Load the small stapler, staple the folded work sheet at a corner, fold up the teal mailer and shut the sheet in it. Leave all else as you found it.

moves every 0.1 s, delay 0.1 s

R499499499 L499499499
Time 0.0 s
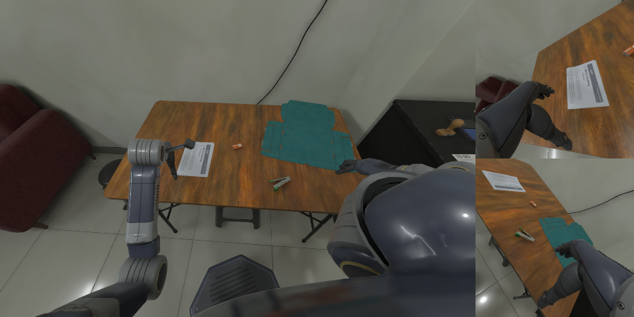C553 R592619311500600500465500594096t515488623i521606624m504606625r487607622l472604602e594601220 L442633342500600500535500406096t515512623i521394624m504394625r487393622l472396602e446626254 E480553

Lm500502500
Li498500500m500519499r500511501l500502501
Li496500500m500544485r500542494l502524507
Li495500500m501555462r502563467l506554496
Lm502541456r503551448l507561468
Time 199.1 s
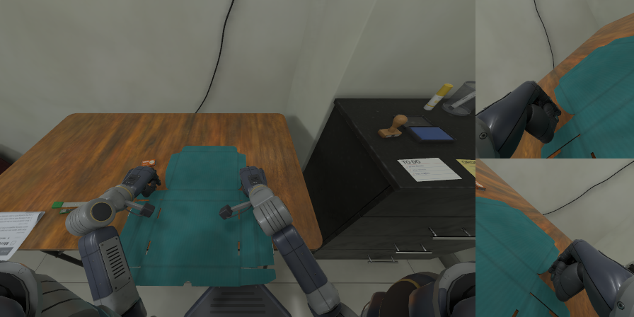C548 R509628334491591540481459589000t521544580i518547624m507543575r490540566l478539560e561634239 L433627335505591541487541410000t521456580i518455623m506456575r490460566l477461560e452634233 E500548

R500478499e505479506 L500477499e501480503
R501473499e510478514 L500473499e503480508
R500476499e506479509 L501476499e502481505
R500481499e500480500 L500480499e500480500
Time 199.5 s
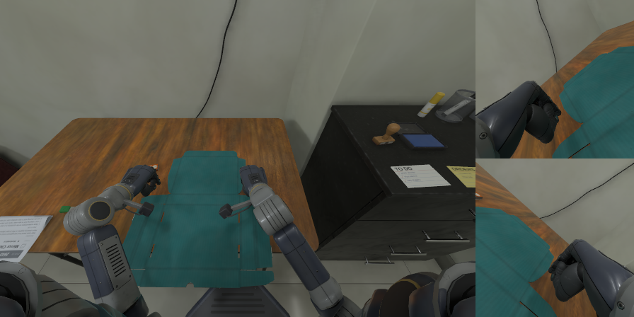C548 R509626334491591540481459589000t521544580i518547624m507543575r490540566l478539560e563635243 L433626335506591541487541410000t521456580i518455623m506456575r490460566l477461560e452635235 E500548

R500481499e499480499 L500480499e500480500
R501480499e500480501 L500480499e500480501
R501481499e500480500 L500481499e499480500
R501485500e492481491 L501485499e497480495
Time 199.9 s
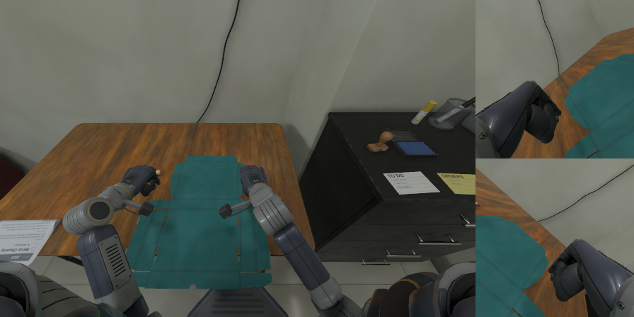C548 R509626334491591540481459589000t521544580i518547624m507543575r490540566l478539560e564634243 L433626334506591541487541410000t521456580i518455623m506456575r490460566l477461560e452634235 E500548

R500492499e489487487 L501492499e497485493
Re494495493 L500498499e498494496
R500500499
hold
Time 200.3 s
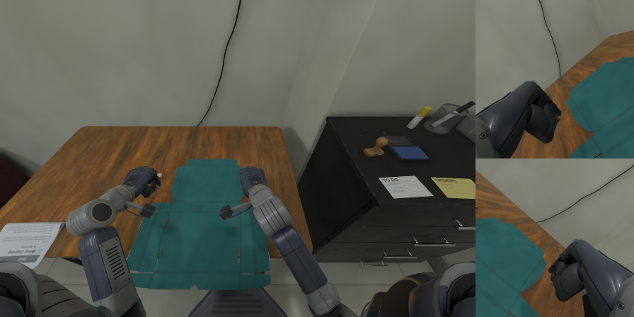C548 R509628334491591540481459589000t521544580i518547624m507543575r490540566l478539560e561634239 L433628335506591541487541410000t521456580i518455623m506456575r490460566l477461560e452634233 E500548

hold
hold
B496503500
B486509500
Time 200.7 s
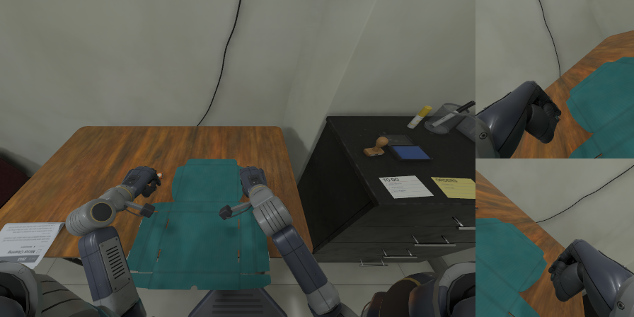C548 R509628334491591540481459589000t521544580i518547624m507543575r490540566l478539560e560634239 L432628334505591541487541410000t521456580i518455623m506456575r490460566l477461560e451634232 E500548

B475516500
B465523500
B458528500
B452531499
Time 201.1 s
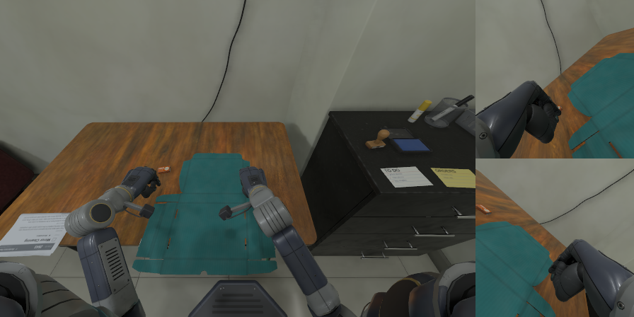C548 R509628334491591540481459589000t521544580i518547624m507543575r490540566l478539560e560634238 L432627334505591541487541410000t521456580i518455623m506456575r490460566l477461560e451634232 E500548

B450533499
B450533499
B452531500
B456527500
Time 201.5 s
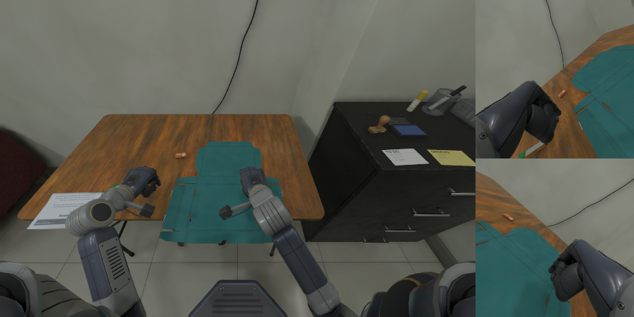C548 R509628334491591540481459589000t521544580i518547624m507543575r490540566l478539560e563634242 L433627335505591541487541410000t521456580i518455623m506456575r490460566l477461560e453634236 E500548

B464523500
B473518500
B484511500
hold
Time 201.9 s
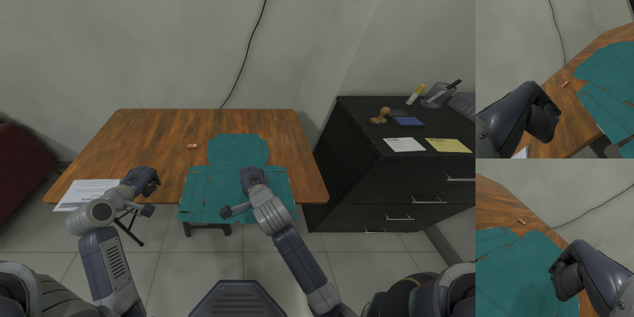C548 R509628335491591540481459589000t521544580i518547624m507543575r490540566l478539560e562634242 L433627335506591541487541410000t521456580i518455623m506456575r490460566l477461560e453634235 E500548

hold
hold
hold
hold
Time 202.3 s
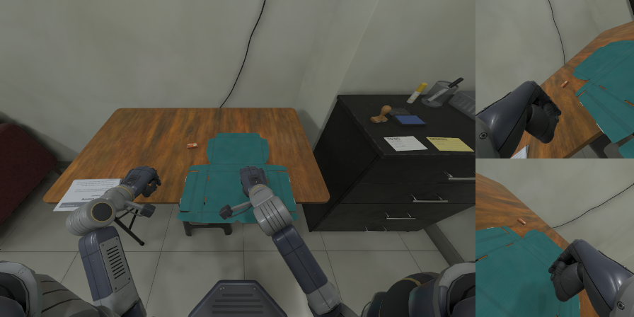C548 R509628334491591540481459589000t521544580i518547624m507543575r490540566l478539560e560634239 L432628334505591540487541410000t521456580i518455623m506456575r490460566l477461560e451634232 E500548

hold
hold
hold
R501500501 L502500499
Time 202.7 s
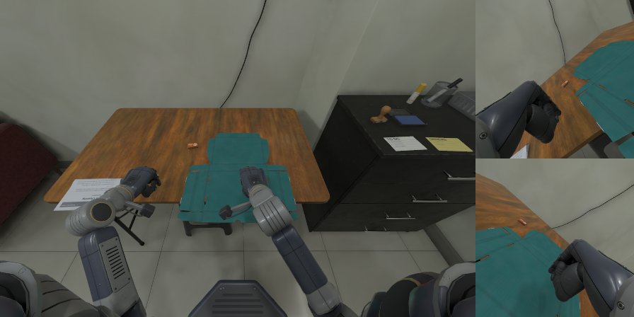C548 R509628334491591540481459589000t521544580i518547624m507543575r490540566l478539560e561634239 L432628335505591541487541410000t521456580i518455623m506456575r490460566l477461560e452634233 E500548

R504501505498504503500 L506501498500502500500
R508502511496508507500 L510502497500504500500
R512503517495510509500 L514503497500505500500
R514504520494512510500 L517504497500505500500
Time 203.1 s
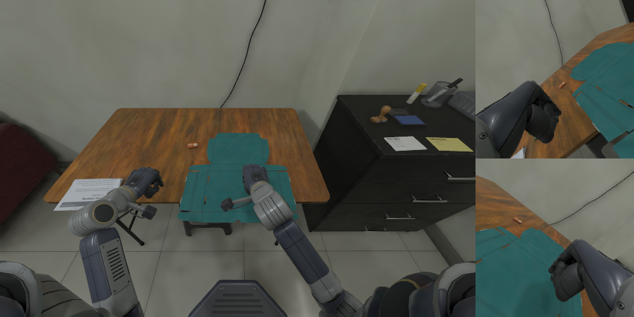C548 R511629338488592537491462592000t521544580i518547624m507543575r490540566l478539560e565633245 L436628334507591540484541410000t521456580i518455623m506456575r490460566l477461560e451633231 E500548

R515503522493513511500 L519504497500506500500
R515503522493513512500 L520505496500507500500
R515504521494513512500 L520506496500507500500
R514505521494513511500 L521505496501507500500
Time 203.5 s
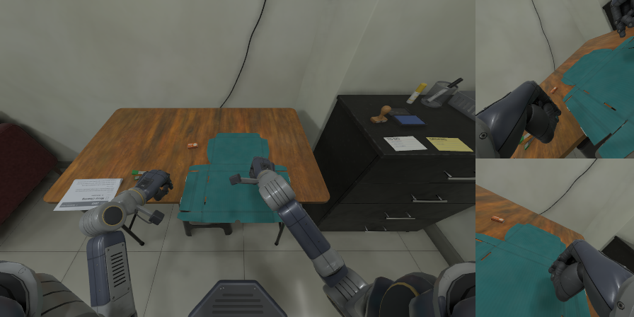C548 R518631349477593530518474595000t521544580i518547624m507543575r490540566l478539560e571631258 L445631332511591539474541412000t521456580i518455623m506456575r490460566l477461560e447632225 E500548

R514504521493513511500 L522505496501508500500
R515504521493513511500 L522506496500508500500
R515505521493513511500 L522506496500508500500
R515505521494513511500 L521506496500507500500
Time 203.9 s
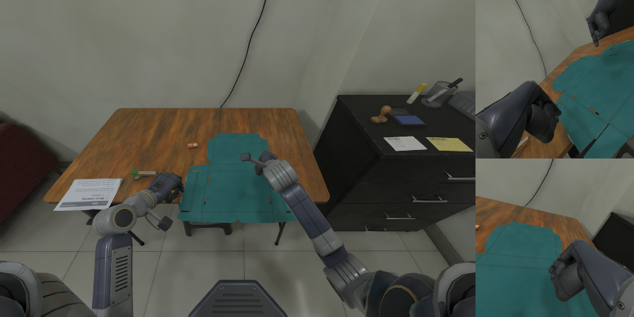C548 R524633359467591525540489591000t521544580i518547624m507543575r490540566l478539560e573628266 L455634331516591538463541416000t521456580i518455623m506456575r490460566l477461560e444631222 E500548

R514504521494513511500e505492518 L521506496500507500500
R514504521493513511500 L522506496500508499500
R515504522493513511500 L521505496500508499500
R515505521494513511500 L522505496500507500500
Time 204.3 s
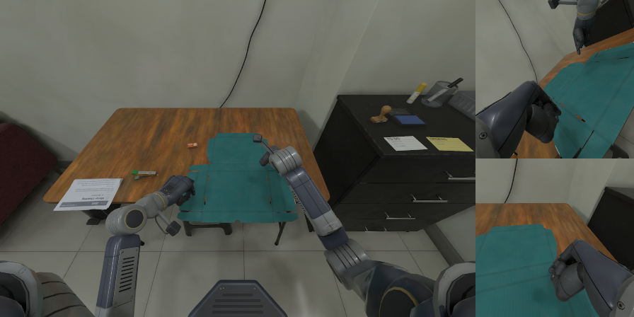C548 R530635369456587524558507581000t521544580i518547624m507543575r490540566l478539560e574624274 L465637329521591536454541421000t521456580i518455623m506456575r490460566l477461560e443631221 E500548

R514505520494513511500 L522506496500507500500
R514504521493514511500 L521506496500508500500
R514504521493514511500 L521505496500508500500
R515505521494513511500 L522505496500507500500
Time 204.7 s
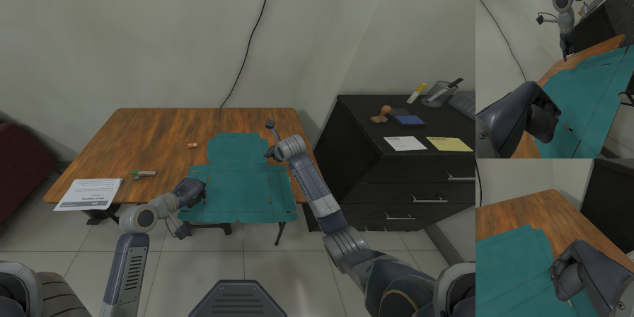C548 R536638378447581525571526566000t521544580i518547624m507543575r490540566l478539560e573620281 L475639328524591533445541427000t521456580i518455623m506456575r490460566l477461560e442631222 E500548

R514505520494513511500 L521506496500507500500
R514504520494513511500 L521506496500508500500
R514504520493513511500 L521505496500508500500
R514505521493513511500 L522505497500507500500
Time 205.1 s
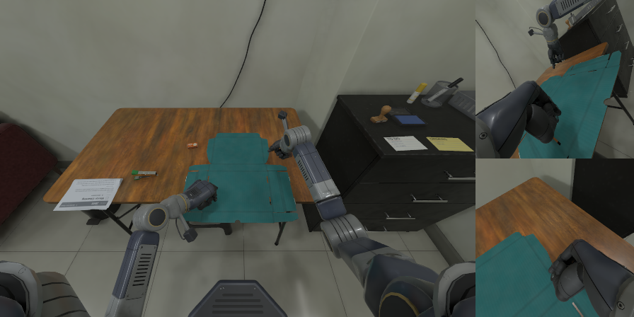C548 R541640387440574528576542550000t521544580i518547624m507543575r490540566l478539560e572617286 L483642327527591530438540433000t521456580i518455623m506456575r490460566l477461560e442631223 E500548

R514505520494513511500 L522505497500507499500
R514504520494513511500 L521506496500507500500
R513504520494513511500 L520506496500507500500
R512505518494512510500 L519505496500507500500
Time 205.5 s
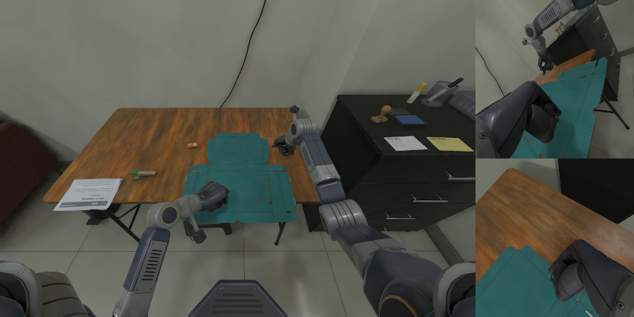C548 R547642397433566534574560529000t521544580i518547624m507543575r490540566l478539560e571610294 L493645325530592527431540440000t521456580i518455623m506456575r490460566l477461560e442632226 E500548

R510511513495509507500 L517504497500506500500
R506517508497506504500 L515503497500505500500
R503522504499504502500 L513503497500505500500
R501522501 L510503497500504499500
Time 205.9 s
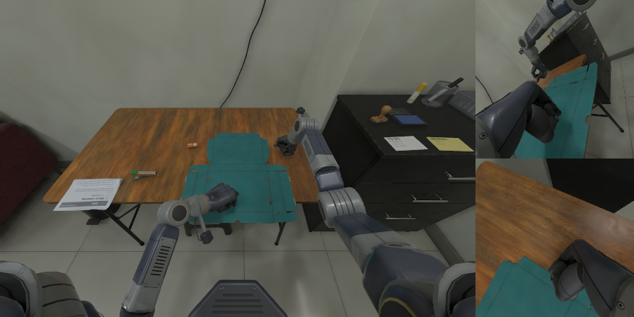C548 R550648402431562538571569516000t521544580i518547624m507543575r490540566l478539560e569604299 L500647324532592524426540446000t521456580i518455623m506456575r490460566l477461560e444633229 E500548

R500514499500500500500 L506502498
R500504498
hold
hold
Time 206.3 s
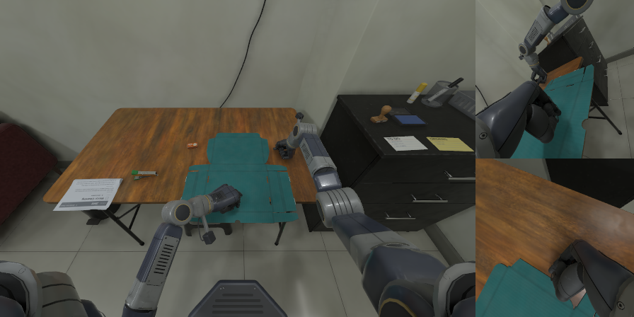C548 R551653402431562538570569515000t521544580i518547624m507543575r490540566l478539560e568604299 L503648324534591523425541448000t521456580i518455623m506456575r490460566l477461560e444633230 E500548

hold
hold
R499498499 L499499499
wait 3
L499509500
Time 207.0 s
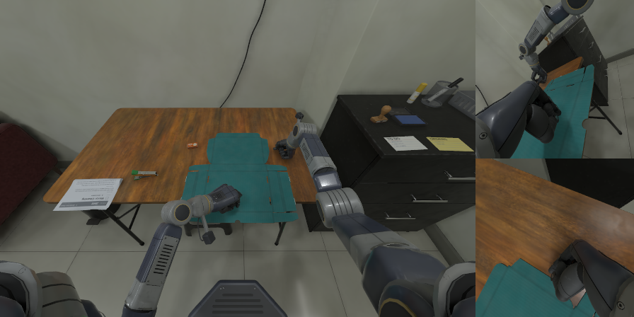C548 R550653402431562538571569515000t521544580i518547624m507543575r490540566l478539560e568604299 L502647324534591523425541448000t521456580i518455623m506456575r490460566l477461560e444633230 E500548

L499518500
L499517499
L499512499
L500508499
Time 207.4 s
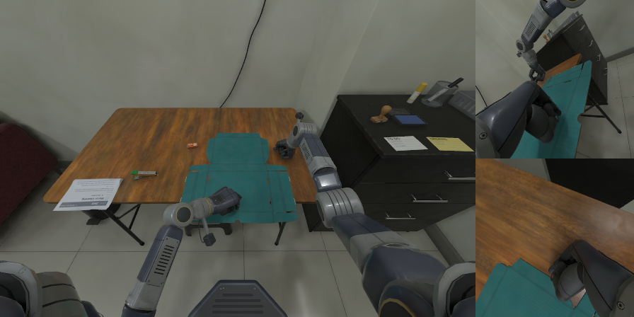C548 R550653402431562538571569515000t521544580i518547624m507543575r490540566l478539560e568604299 L502653324534591523425541448000t521456580i518455623m506456575r490460566l477461560e443633228 E500548

L500507500
L500506499
L500507499
Li500497501
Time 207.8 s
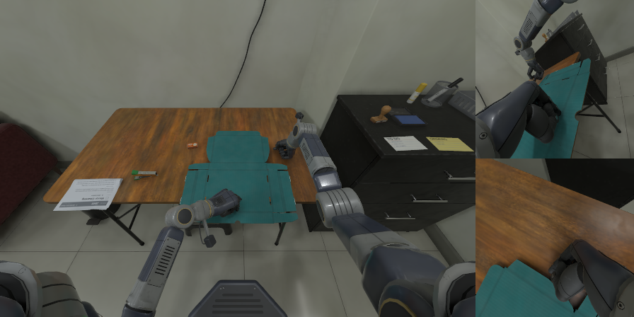C548 R550653402431562538571569515000t521544580i518547624m507543575r490540566l478539560e568604299 L502656324534591523425541448000t521456580i518455623m506456575r490460566l477461560e443633228 E500548

hold
Li499496501
hold
L500502499
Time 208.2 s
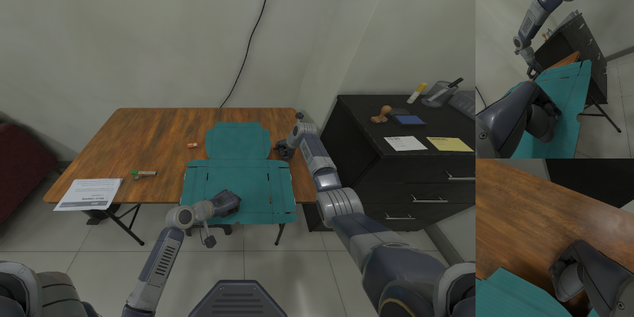C548 R550653402431562538571569515000t521544580i518547624m507543575r490540566l478539560e568604299 L502657324534591523425541448000t521456580i518455624m506456575r490460566l477461560e443633228 E500548

R499499499 Li499495502
R494499499e501498501
R489499499
R487499499 Li499494502
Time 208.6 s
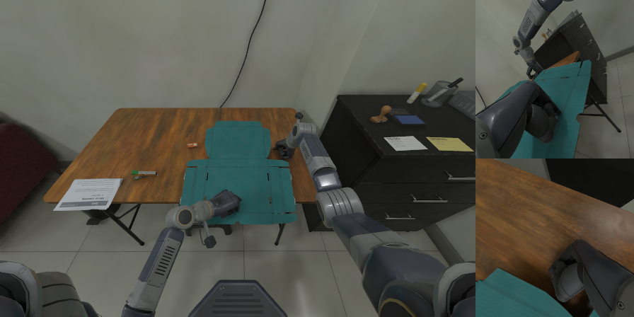C548 R549653402431562538571569515000t521544580i518547624m507543575r490540566l478539560e568604300 L502657324534591523425541448000t521456580i517454624m506456575r490460566l477461560e442632228 E500548

R487499499
R488499499501500501500 Li499494502
R489497499 L500501500
R493495498501499502500
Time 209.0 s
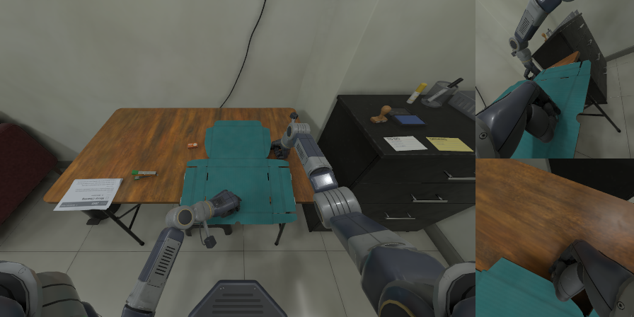C548 R544653402431561538570569516000t521544580i518547624m507543575r490540566l478539560e567604299 L502657324534591523425541448000t521456580i517451625m506456575r490460566l477461560e443632228 E500548

R498493498502498503500
R501495498 Li500499500
hold
L500502500500500501500
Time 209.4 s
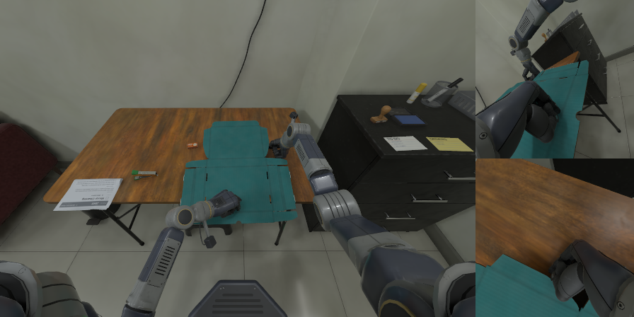C548 R542650402428558538568571519000t521544580i518547624m507543575r490540566l478539560e567606299 L502657324534591523425541448000t521456580i517449625m506456575r490460566l477461560e443633228 E500548

hold
hold
L500501499i500501500
L499496499
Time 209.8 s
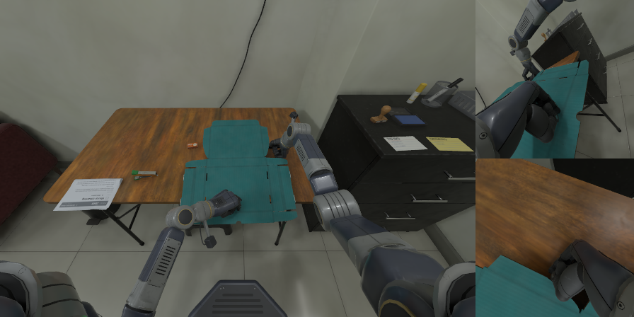C548 R542651402428558538568571518000t521544580i518547624m507543575r490540566l478539560e567606298 L502657324533591523425541448000t521456580i517449625m506456575r490460566l477461560e443633228 E500548

L500491499500500500500
L503487502501500499500
L508487506502500497500i500502499
Ri499500500 L517492514504500494500
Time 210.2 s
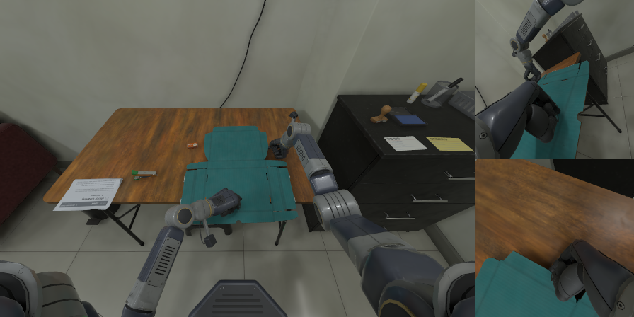C548 R542651402428558538568571518000t521544580i518548625m507543575r490540566l478539560e567606298 L503654324534591524425541448000t521456580i517450625m506456575r490460566l477461560e443633228 E500548

L526497521506500491500
L531499525507500490500i500501500
L532499526508500490500i500502500
L530499524508500490500i500501500
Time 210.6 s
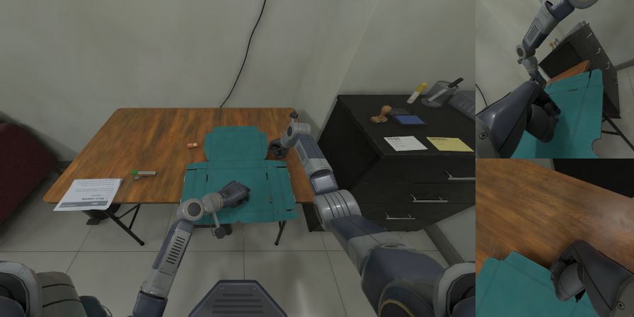C548 R542651402428558538568571518000t521544580i517549625m507543575r490540566l478539560e567606298 L513652333544584530431554452000t521456580i517452624m506456575r490460566l477461560e448634235 E500548

Ri500499500 L527500521506500490500
L519502515505500493500i500499500
Ri500498499 L511505508503500496500
L505508503
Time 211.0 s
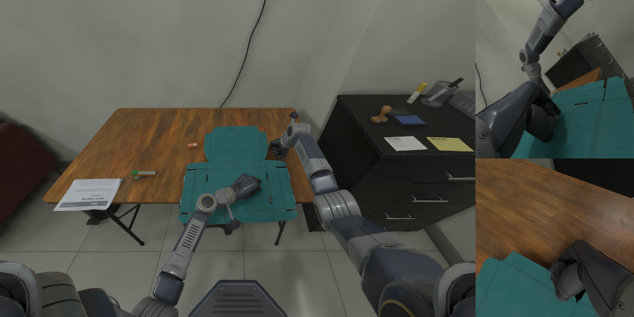C548 R542651402428558538568571518000t521544580i517548625m507543575r490540566l478539560e567606298 L526652344556574538439567458000t521456580i517454624m506456575r490460566l477461560e455634243 E500548

Ri500498499 L501509500
Ri500501500 L499510499i500498501
Ri499501501 L499511499
Ri499502501 L499510499i499498501
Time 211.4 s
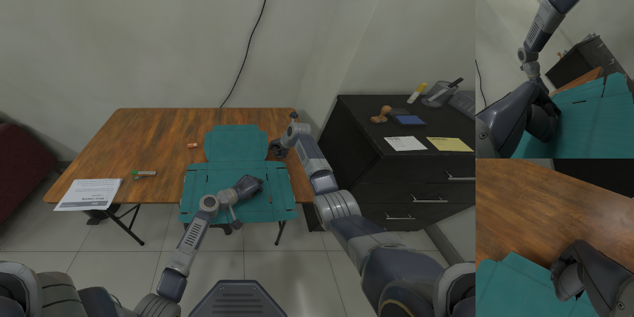C548 R542651402428558538568571518000t521544580i517550625m507543575r490540566l478539560e567606298 L527655344557573539440569459000t521456580i518453624m506456575r490460566l477461560e456634244 E500548

Ri499501501
Ri500496499 L500506499500500501500
Ri501493498 Li500501500
Ri501492498
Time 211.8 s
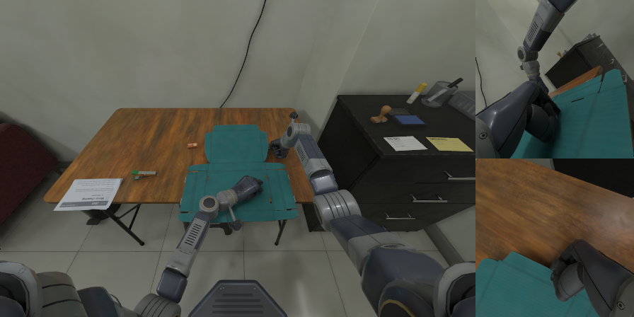C548 R542651402428558538568571518000t521544580i516553626m507543575r490540566l478539560e567606299 L527656345557572539440569459000t521456580i517451625m506456575r490460566l477461560e456634244 E500548

R499497499501500501500i501492497
R500489496503498504500i501492497 Li500502499
R501480491506496507500i501493498
R502475486508495509500i501493498
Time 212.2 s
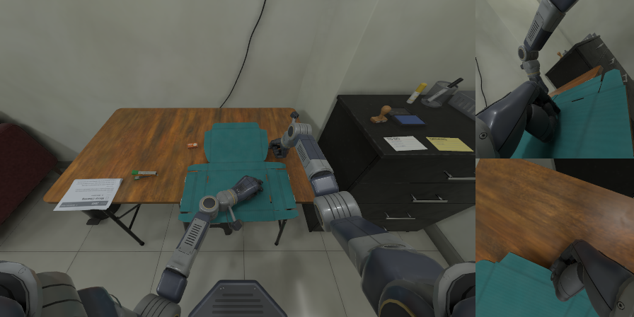C548 R542647401425554539565573522000t521544580i517549625m507543575r490540566l478539560e569609295 L527656344557572539440569459000t521456580i517450625m506456575r490460566l477461560e456634244 E500548

R502474482509494509500 Li500503499
R501475480510494509500 Li500504499
R500477478510494508500
R500480475511495506500
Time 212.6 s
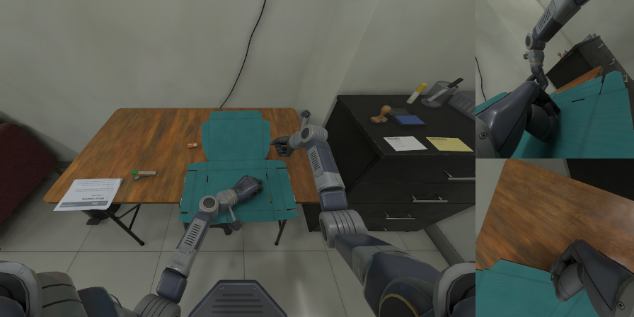C548 R542637395417540539554577536000t521544580i517546624m507543575r490540566l478539560e571615288 L527656345557572539440569459000t521456580i517450625m506456575r490460566l477461560e456634244 E500548

R500483473513496504500 Li501505498
R500486471513496503500i500497499 Li501506498
R500488470513496502500
R499491469513496502500
